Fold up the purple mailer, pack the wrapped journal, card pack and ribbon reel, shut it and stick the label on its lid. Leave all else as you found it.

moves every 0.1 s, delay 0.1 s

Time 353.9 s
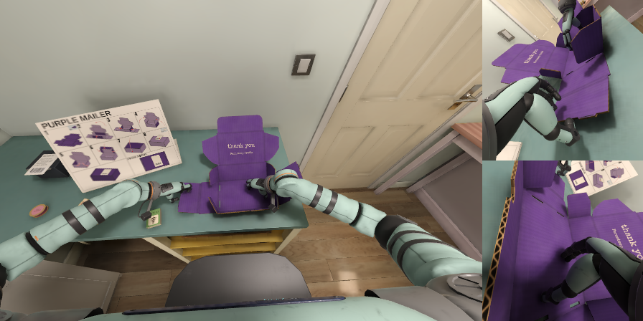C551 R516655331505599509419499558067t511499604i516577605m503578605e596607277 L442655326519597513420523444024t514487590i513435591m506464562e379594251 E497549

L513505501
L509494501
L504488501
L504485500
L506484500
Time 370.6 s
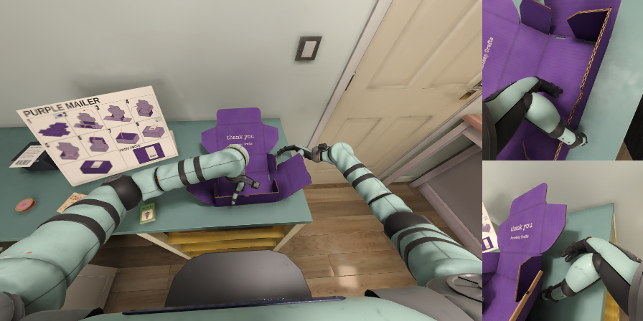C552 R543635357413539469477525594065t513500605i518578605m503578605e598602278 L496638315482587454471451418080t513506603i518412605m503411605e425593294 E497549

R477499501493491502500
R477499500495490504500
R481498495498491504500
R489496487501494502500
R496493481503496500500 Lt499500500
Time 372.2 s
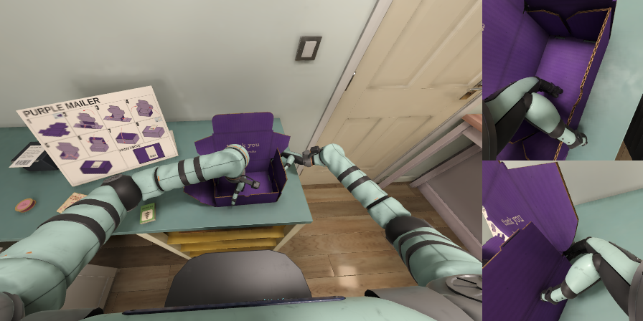C552 R532630342418533454461526588067t513500604i518579606m504580605e601604273 L496638315482587454471451418080t513506603i518412605m503411605e425593294 E497549

R497493503481502495500
R496492504473506495500m500497501
R496493505470510497500 Lm502488499
R495495502481513495500t501501500i500501500
R494497497495516491500t501502500
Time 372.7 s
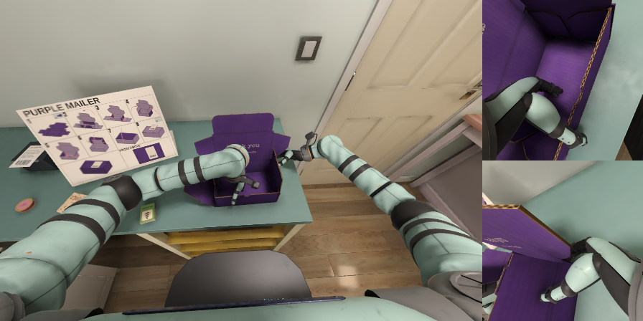C552 R530627344413520455477563574068t512498605i518578606m504580606e604596279 L496638314482587454471451418080t513506603i518412605m504411605e426593294 E497549

R493499493508517489500m500497500 Lm501488499
R491501491517516488500 Lm501487499
R491502491522512490500t501502500m499497499
R493503492523508493500
R497504494520499498500t498502500
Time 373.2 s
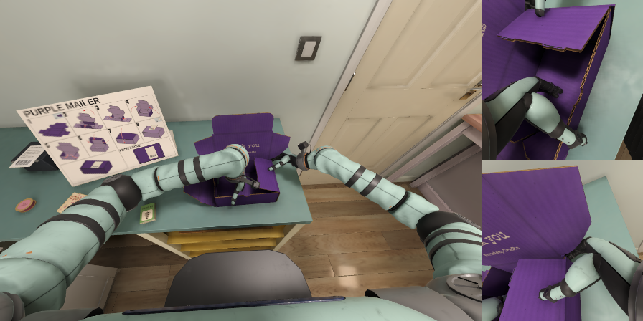C552 R527629342411544488508540591066t516500605i518578606m504579605e611596269 L496637315482587454471451418080t513506603i518412605m503411606e425593294 E497549

R500504496516490502500m499497500
R503504499512490498500t494501500m500496500
R504503500508493493500t490501500
R502503500505496493500t489501500
R502502500t487501500 Lt501500500m501487498
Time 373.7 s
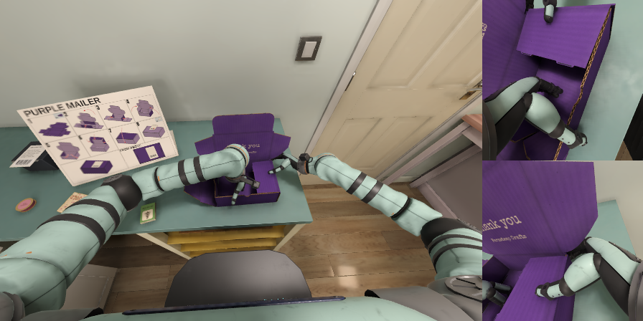C552 R528630342415550485497523597066t523500604i518578606m503577605e613595269 L497637315483587454471451418080t513506603i518412605m504410606e426593295 E497549

Rt486501500
Rt485501500m500499500
Rt483501499
Rt482501499i500500499 Lt499500500m500487497
Rt481502499 L498507495
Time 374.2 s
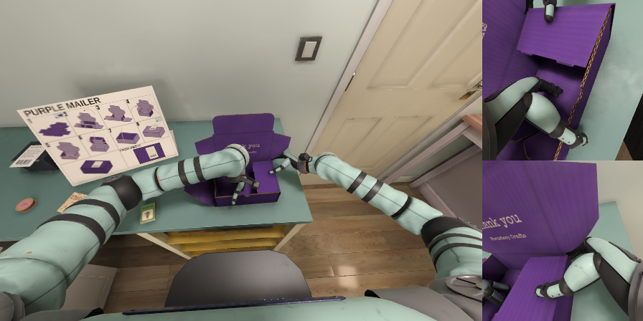C552 R528630342415551485497523597066t522500604i518578605m503577605e613595269 L497637315483587454471451418080t514506603i518412605m504410606e426593295 E497549

Rt479502499 L499501494
Rt478502499i500501500m500500501 L499492493t499503501
Rt476503498m500500501 L500483494t500504500
Rt475504498m500501500 L501485497m500503500
Rt474505497 Lm500510502
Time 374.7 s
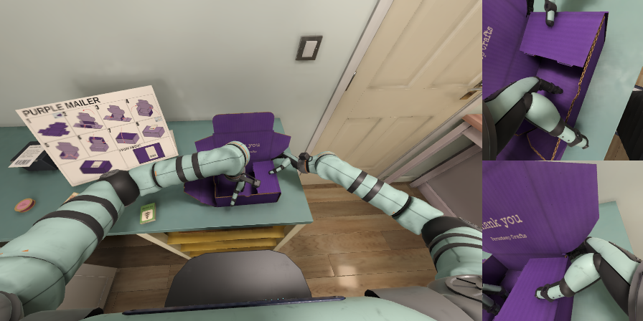C552 R529630342415550485497524597068t520498604i518579605m503578606e613595268 L496633312482585451471448420080t513510603i518412605m504399603e425589296 E497549

Rt473506497 L500498499m500511502
Rt472506497
R500499500500500500500
Ri500499501
Rt475507496
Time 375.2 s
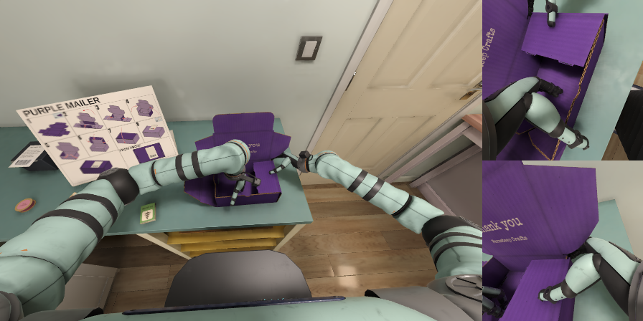C552 R528629342414549484498527596068t514498604i518579605m503578605e613594269 L496632312482585451471448420080t513510603i518412605m504410605e425589296 E497549

hold
Rt476508496
R501503497504498498500 L500496499
R502507496507497496500t476508496i501499500 L500487498
R503510495509496495500t476508496 L497475496503501499500
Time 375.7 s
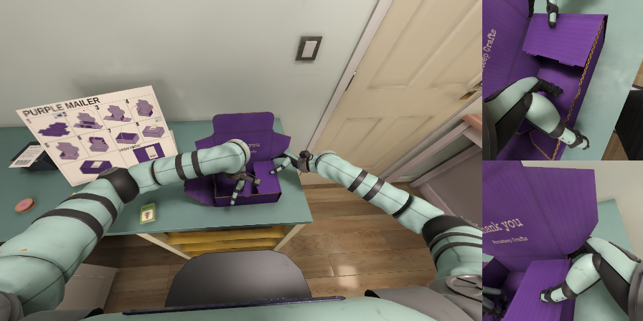C552 R528629342415550485497525597068t516499604i517579606m503579605e613594269 L496630312482585451471448420080t513510603i518412605m504410605e425587297 E497549

R502510495 L490460496510503496500
L482450497515505493500e471480501
L476449497517507492500e465484495
Rt470508496 L470454498518509491500e459490487
L460467499517512490500e450507470
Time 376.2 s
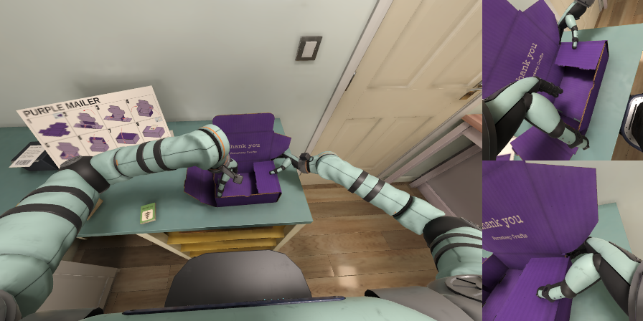C552 R529629342416551484496523597066t520500604i518578606m503579605e613594269 L486606311491597478457476413080t513510603i518412605m504410605e408578296 E497549

Rt469508496i500500499 L452478500516515489500e444521451
L447484501516517489500e444525435
L447490502516517489500e451525425
Rt468507496i499500500 L452498503516516488500e465527421
L458507507516516487500e482529424
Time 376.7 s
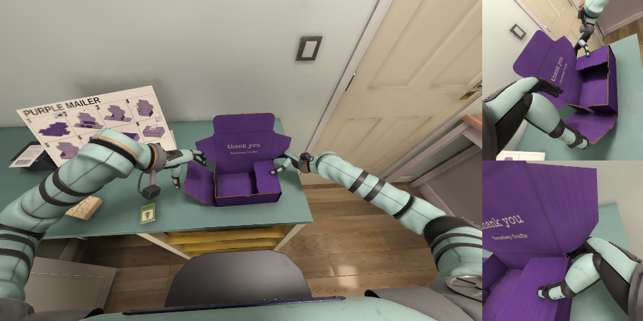C552 R529629342416551484496523597066t520500604i518578605m503579605e614594269 L460598313512599508431514429080t513510603i518412605m504410605e382591261 E497549

L463516510515516485500e498531432
L466522512514515484500e510531446
L467525512513514484500e516528463
L470527511513513483500e521526477
Ri501500501 L476531510514509481500e529529485
